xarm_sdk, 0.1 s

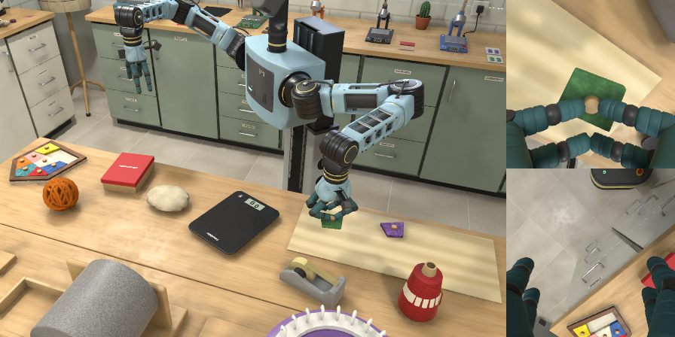R 469 -219 217, 0 0 -100, 0 100 0, 112, tips 19 -66 131, 19 66 131, -19 66 131, -19 -66 131. L 184 539 85, -2 -3 -100, 97 -24 -1, 9, tips 19 13 108, 19 -12 108, -19 -7 107, -19 6 108. Base. Camera 743 1214 851, -36 -73 -58, -90 45 0
right.set_servo_cartesian([469.4, -218.8, 217.0, -179.9, -0.1, 179.9])
right.set_gripper_position(850)
right.move_thumb(18.6, -65.9, 131.2)
right.move_index(18.6, 65.7, 131.2)
right.move_middle(-18.6, 65.7, 131.2)
right.move_ring(-18.6, -65.7, 131.2)
left.set_servo_cartesian([184.2, 538.7, 84.6, -179.4, 2.2, 76.1])
left.set_gripper_position(72)
left.move_thumb(18.9, 13.4, 107.9)
left.move_index(18.6, -12.2, 108.5)
left.move_middle(-18.6, -6.7, 107.4)
left.move_ring(-18.6, 6.3, 107.6)
base.move(0.0, 0.0, 0.0)

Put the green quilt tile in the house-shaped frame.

right.set_servo_cartesian([469.6, -218.9, 216.8, -180.0, -0.1, 179.9])
left.set_servo_cartesian([241.1, 469.1, 83.9, -179.7, 2.8, 73.1])
left.set_gripper_position(0)
left.move_thumb(19.0, 11.6, 107.1)
left.move_index(18.6, -9.8, 107.2)
left.move_middle(-18.6, -4.9, 106.1)
left.move_ring(-18.6, 5.2, 107.1)
base.move(-0.1, 0.0, 0.0)
